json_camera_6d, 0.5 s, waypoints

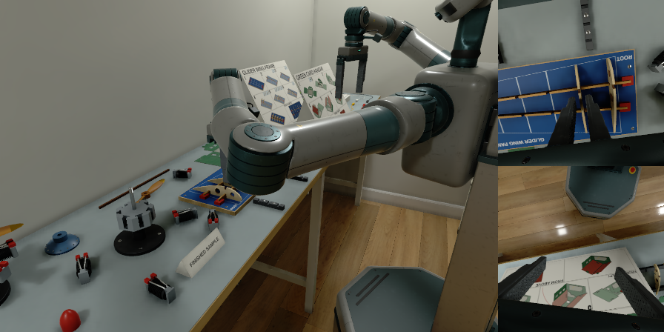R 383 -282 1228, 3 92 40, -75 28 -60, 128. L -53 30 906, 2 91 40, -48 36 -80, 18. Base. Camera 433, -2 -92 -40
{"right": {"position": [0.383, -0.282, 1.228], "rotation": [0.660, 0.285, -0.695, -0.751, 0.283, -0.597], "gripper": 0.128}, "left": {"position": [-0.053, 0.030, 0.906], "rotation": [0.878, 0.177, -0.445, -0.478, 0.364, -0.799], "gripper": 0.018}, "base": [0.000, 0.000, 0.000]}

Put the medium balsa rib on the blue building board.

{"right": {"position": [0.384, -0.282, 1.228], "rotation": [0.660, 0.286, -0.695, -0.751, 0.283, -0.597], "gripper": 0.128}, "left": {"position": [-0.014, -0.041, 0.937], "rotation": [0.845, -0.057, -0.531, -0.478, 0.364, -0.800], "gripper": 0.018}, "base": [0.000, 0.000, 0.000]}
